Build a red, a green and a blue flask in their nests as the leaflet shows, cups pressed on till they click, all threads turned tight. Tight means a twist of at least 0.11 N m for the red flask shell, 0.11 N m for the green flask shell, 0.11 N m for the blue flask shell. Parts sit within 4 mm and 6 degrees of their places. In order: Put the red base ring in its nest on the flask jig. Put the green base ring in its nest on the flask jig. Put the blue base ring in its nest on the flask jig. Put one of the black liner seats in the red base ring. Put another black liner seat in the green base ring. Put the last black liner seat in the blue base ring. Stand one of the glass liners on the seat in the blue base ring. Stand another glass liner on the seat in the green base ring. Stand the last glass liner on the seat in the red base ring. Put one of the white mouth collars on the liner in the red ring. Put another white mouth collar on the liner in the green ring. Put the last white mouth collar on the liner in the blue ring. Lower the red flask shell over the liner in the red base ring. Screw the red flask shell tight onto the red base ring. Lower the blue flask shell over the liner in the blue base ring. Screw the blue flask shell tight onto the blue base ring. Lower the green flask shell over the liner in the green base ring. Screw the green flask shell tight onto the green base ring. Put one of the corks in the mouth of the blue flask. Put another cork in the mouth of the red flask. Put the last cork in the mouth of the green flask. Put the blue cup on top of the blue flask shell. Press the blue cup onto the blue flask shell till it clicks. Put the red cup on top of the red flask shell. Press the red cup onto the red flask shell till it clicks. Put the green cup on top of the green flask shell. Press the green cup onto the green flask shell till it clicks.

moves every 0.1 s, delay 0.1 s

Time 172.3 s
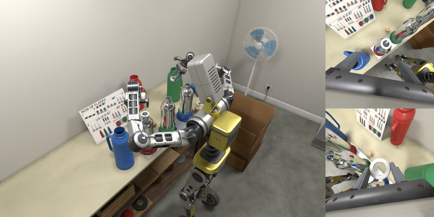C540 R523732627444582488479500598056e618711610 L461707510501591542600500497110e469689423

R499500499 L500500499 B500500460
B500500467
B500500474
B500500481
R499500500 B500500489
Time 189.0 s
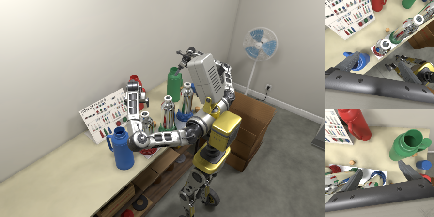C540 R526730646459590516537500593102e615704610 L460707506500591542600500501110e469689421

L500500499 B500500577
B500500578
B500500576
B500500573
B500500568
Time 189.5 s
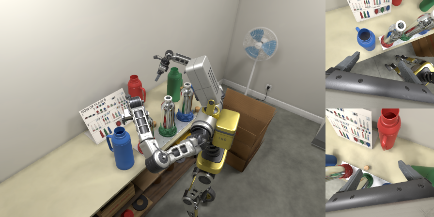C540 R483730625457590504509500600102e578704616 L460707471488591541596500529110e493689393

B500500561
B500500553
L500500501 B500500543
R500500501 B500500531
B500500519
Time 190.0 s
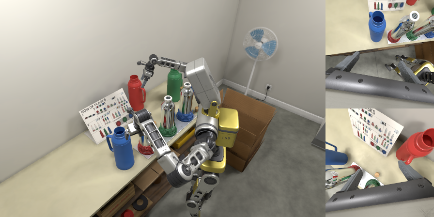C540 R457730603457590495489500599102e550704613 L465707448480591537588500548110e515689377

R501500501 L500500501
R501500502 L499500501
R501500502
L500500501
R500500499
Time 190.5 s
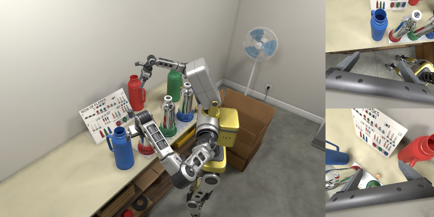C540 R455730602457590494487500599102e546704612 L466707446479591537587500550110e518689376

hold
hold
R499499501500501500500
R495495508500504501500
R490491517500508503500
R485487527500513505500
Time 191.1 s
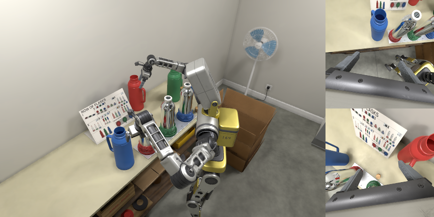C540 R454729603456590495489500599102e546704612 L466707446479591537587500550110e518689376

R482485535500517506500
R481485540500518506500
R482487541501518506500
R484491542502518506500
R486494542502519506500
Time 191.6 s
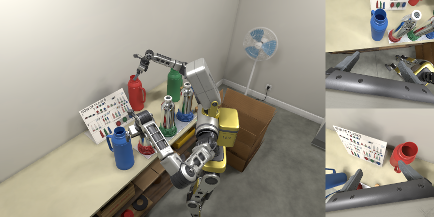C540 R445722621448585509519500598102e541701609 L466707446479591537587500550110e518689376

R488499542502519506500
R490503541503518505500
R491509540503518505500
R490514537503519505500
R490520532504519505500
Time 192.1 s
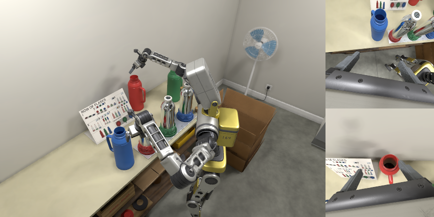C540 R439722643447579531550500586102e533701604 L466707446479591537587500550110e518689376

R491524526504518504500
R492526520504517503500
R494525514504515503500
R497522507503509502500
R499518503501504501500
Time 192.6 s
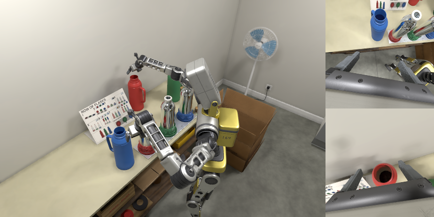C540 R435733656454573550574500568102e524705598 L466707446479591537587500550110e518689376

R500511501
hold
hold
hold
R501509499
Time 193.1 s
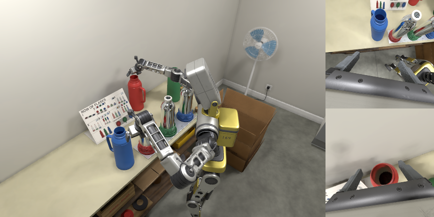C540 R434739657456572554577500563102e524708598 L466707446479591537587500550110e518689376

R501518499500499500500
R500525499
R500526499
R500523500
R500515500
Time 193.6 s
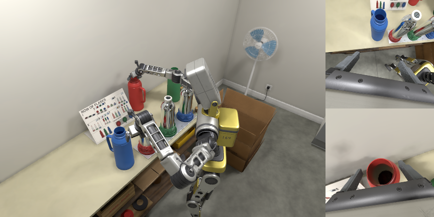C540 R435750657456572554577500564102e526712601 L466707446479591537587500550110e518689376

R500507499
R500502500
hold
R500500499500500500460
R500500500500500500460
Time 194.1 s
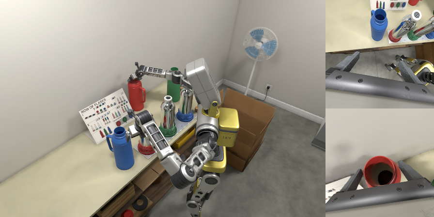C540 R435753657456572553577500564102e526714601 L466707446479591537587500550110e518689376

R500500501500500500460
R500500500500500500460
R500500499500500500490
R500500500500500500490
R500500500500500500490
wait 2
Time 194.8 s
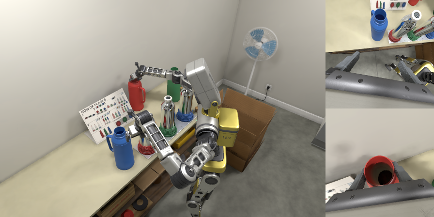C540 R435753657456572554577500564071e526714601 L466707446479591537587500550110e518689376

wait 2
R500488500
R500475499500499500500
R504463491500496500500
R509458483500494500500
R514458476500492500500
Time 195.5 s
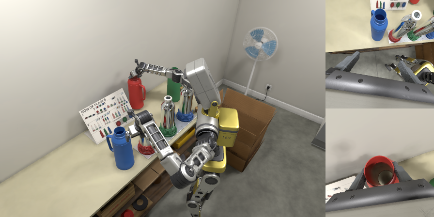C540 R435744655455572552575500566071e528710602 L466707446479591537587500550110e518689376

R516460470500490500500e530483517
R517461466500490500500
R516462464499490500500
R515463462499490501500
R513463461500490501500
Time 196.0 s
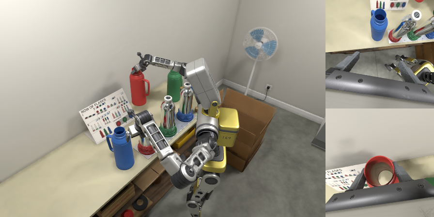C540 R443722639447572544563500578071e542702610 L466707446479591537587500550110e518689376

R512463460500490500500
R511463459500490500500
R510464459500490500500
R508464458500490500500
R507464458500490500500
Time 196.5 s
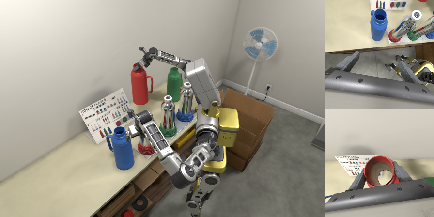C540 R449705620440572534549500587071e546696610 L466707446479591537587500550110e518689376

R507465457500490501500e497482492
R506466457500490501500e495481490
R506466457500490500500e493481488
R506467456500490500500
R506467456500490500500
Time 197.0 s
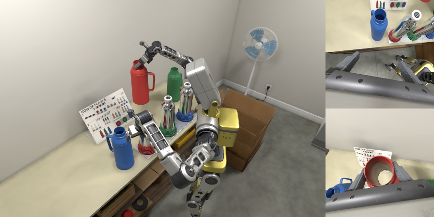C540 R453684594434572521531500595071e543687605 L466707446479591537587500550110e518689376

R506468455500490500500
R506469454500490501500
R506470454500490501500
R506472453500490500500
R507474452500490500500
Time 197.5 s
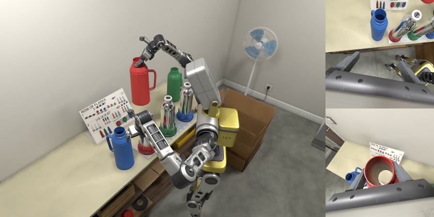C540 R456667570431572508512500599071e538676596 L466707446479591537587500550110e518689376

R508477450500490501500
R510482449500489501500
R512487449500489500500
R513494452500490500500
R512499457500492500500
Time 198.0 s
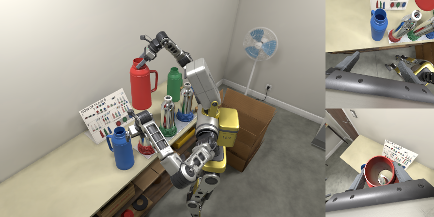C540 R461657543431572495492500600071e533668583 L466707446479591537587500550110e518689376

R510503469500493500500e499496494
R507505481500495500500e501499499
R504504492
hold
hold
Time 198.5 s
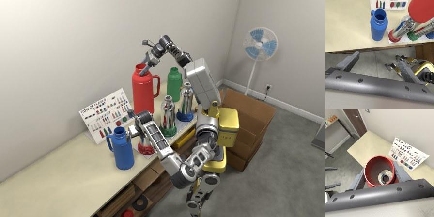C540 R465658528432572487482500598071e532666580 L466707446479591537587500550110e518689376

R501508499
R502517499
R502524501500500499500
R501529501
R501536500
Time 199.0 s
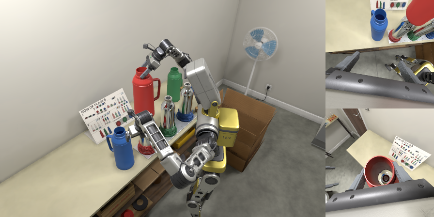C540 R466664527432572487482500598071e532669584 L466707446479591537587500550110e518689376

R501541500
R500546500
R500549500
R500551500
R501551500e501519514
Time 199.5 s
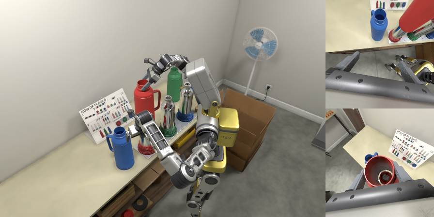C540 R466688527432572487482500598071e531680593 L466707446479591537587500550110e518689376

R501551500
R501550500
R500547500
R500542500
R501535500
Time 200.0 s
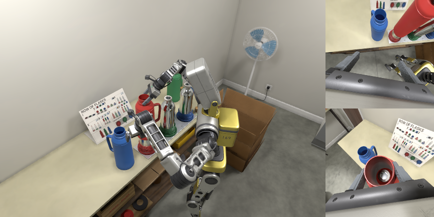C540 R466715527432572487482500598071e531691599 L466707446479591537587500550110e518689376

R501528500
R500520500
R500513500
R501506500
hold
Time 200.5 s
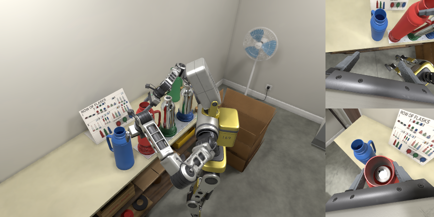C540 R466728527433573487482500598071e530698601 L466707446479591537587500550110e518689376

hold
hold
R500503501e501498499
R500507501
R500508501501500500500
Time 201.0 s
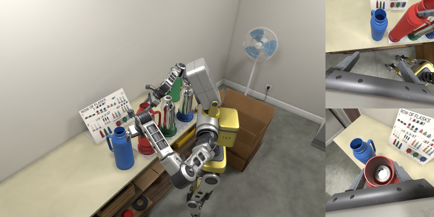C540 R466731528433573487482500598071e530698601 L466707446479591537587500550110e518689376

R500506500
R500503500
R500501500
hold
hold
R500504500
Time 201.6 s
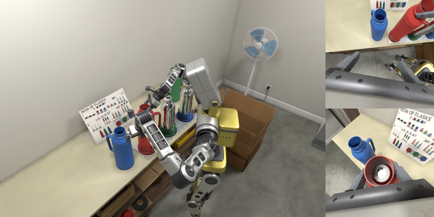C540 R466733528433573488482500598071e530699601 L466707446479591537587500550110e518689376

R500509500
R501512500
R501512500
R501511500
R500511500
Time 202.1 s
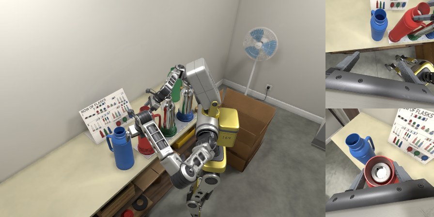C540 R466738528433573488482500598071e529701601 L466707446479591537587500550110e518689376

R500511500
R500509500
R500505500
hold
R500502500
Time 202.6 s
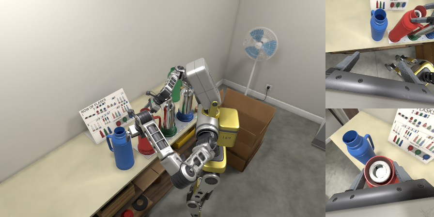C540 R466742528433573488482500598071e529704602 L466707446479591537587500550110e518689376

hold
R500502500500500500527
hold
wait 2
R500500500501500499500
R500500500501500496500
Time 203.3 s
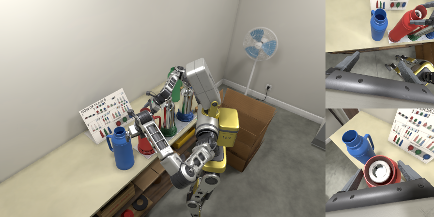C540 R466743528433573487482500598098e529704602 L466707446479591537587500550110e518689376

R500500500502500492500
R500499500502500488500
R500499500503500485500e491487488
R500498500503500483500
R501498499504500482500
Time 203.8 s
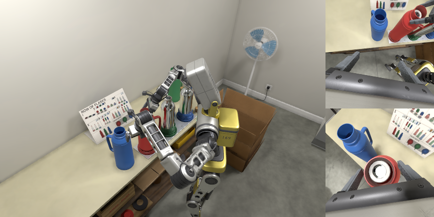C540 R466742528446584490482500598098e526700599 L466707446479591537587500550110e518689376

R502500499504500482500
R503502500503500482500
R504502501503500482500
R505502501503500483500
R504502501503500484500
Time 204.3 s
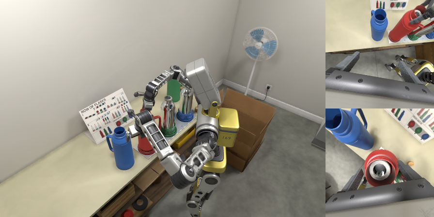C540 R467742528474596495482500598098e519697590 L466707446479591537587500550110e518689376

R503502501503500486500
R503502500502500490500
R502501500502498494500
R501500501501489497500
R500500501500477499500
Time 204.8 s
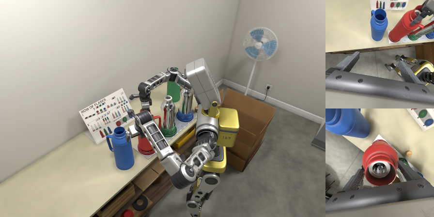C540 R469743528499600500481500598098e514697584 L466707446479591537587500550110e518689376

R500500500500467500500
R500500500500461500500
R500500500500459500500
R500500500500460500500
R500500500500464500500
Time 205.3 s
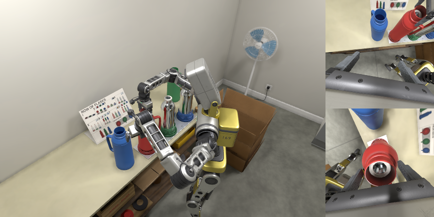C540 R469743528500600500428500570098e514699584 L466707446479591537587500550110e518689376

R500500500500471500500
R500500500500483500500
hold
hold
R499499500
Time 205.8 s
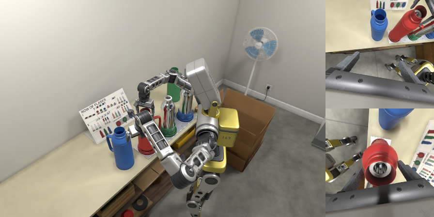C540 R469743528500600500406500533098e513701584 L466707446479591537587500550110e518689376

R499498501500500500460e501495500
R499499501500500500460
R500500501500500500460
R500500501500500500490
R500500500500503500490
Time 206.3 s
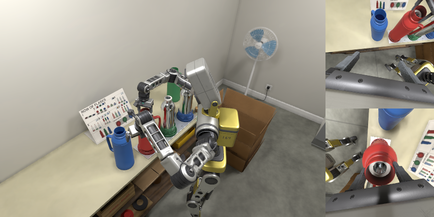C540 R469743528500600500406500533072e514699584 L466707446479591537587500550110e518689376

R500501500500514500490
R500501500500527500500
R500501500500539500500
R500501500500547500500
R500501500500549500500
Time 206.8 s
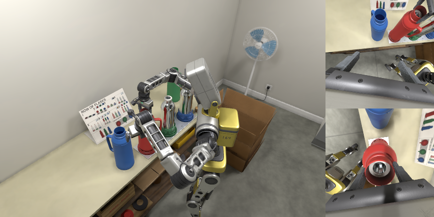C540 R469743528500600500424500565071e514699584 L466707446479591537587500550110e518689376

R500501500500550500500
R500501500500550500500
R500501500500550500500
R500501500500550500500e503492500
R500501500500550500500
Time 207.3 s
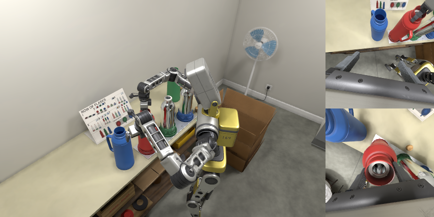C540 R469743528500600500508500600071e514697584 L466707446479591537587500550110e518689376

R500501500500550500500
R500501500500550500500
R500501500500550500500
R500501499500550500500
R500501499500550500500
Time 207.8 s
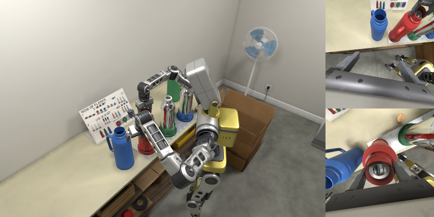C540 R469743529500600500585500552071e516693583 L466707446479591537587500550110e518689376

R500501499500548500500
R500501500500542500500
R500501500500534500500
R500501500500520500500
R500501499500507500519
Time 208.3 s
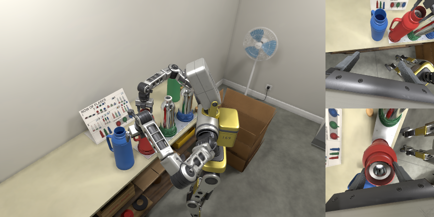C540 R469743529500600500596500473071e516690583 L466707446479591537587500550110e518689376

hold
hold
hold
R500500501500497500500
R500500500500485500500
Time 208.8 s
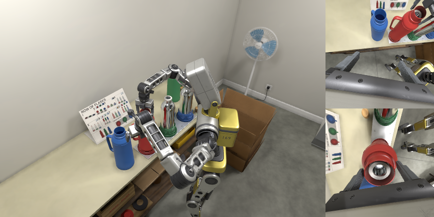C540 R469744528500600500595500467090e516690583 L466707446479591537587500550110e518689376

R500500500500472500500e500500500
R500500500500459500500
R500500500500451500500
R500500500500448500500
R499500501500448500500
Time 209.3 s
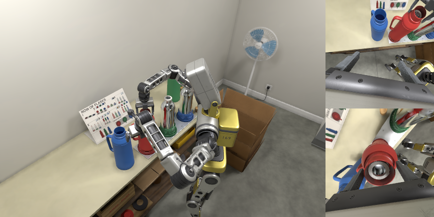C540 R469744528500600500597500524090e516692583 L466707446479591537587500550110e518689376

R500500500500448500500
R500500500500448500500
R500500500500448500500
R500500500500448500500
R500500500500447501500
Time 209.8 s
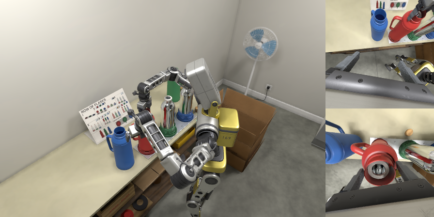C540 R469744528500600500534500594090e515696584 L466707446479591537587500550110e518689376

R500501500500447500500
R500500500500448500500e499502500
R500500500500448500500
R500500500500447500500
R500500500500447500500
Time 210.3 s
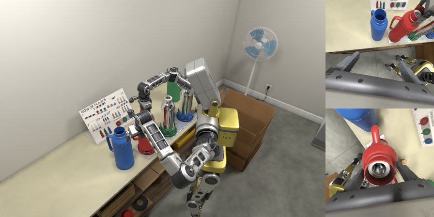C540 R469743528500600500441500581090e514698584 L466707446479591537587500550110e518689376

R500500500500448500500
R500500500500448500500
R500500500500447500500
R500500500500447500500
R500500500500448500500
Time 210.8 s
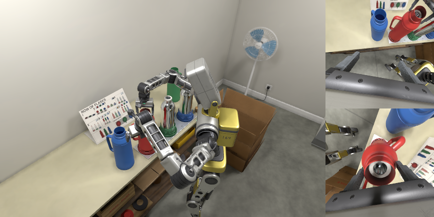C540 R469743528500600500400500496090e513702584 L466707446479591537587500550110e518689376

R500500500500448500500
R500500500500448500500e499501499
R500501500500447500500
R500500500500447500500
R500500500501449500500
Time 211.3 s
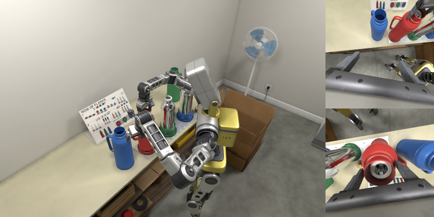C540 R469744528500600500448500415090e513703584 L466707446479591537587500550110e518689376

R500500500500455500500
R500500500500464500500
R500500500500479500500
R500500500
hold
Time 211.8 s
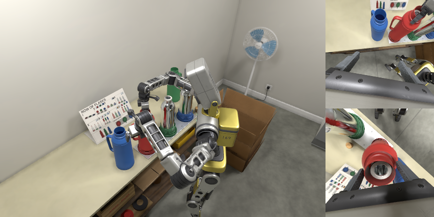C540 R469744528500600500518500402090e512705584 L466707446479591537587500550110e518689376

hold
R500500500500500500460
R500500500500500500460
R500500500500500500460
R500500500500500500490
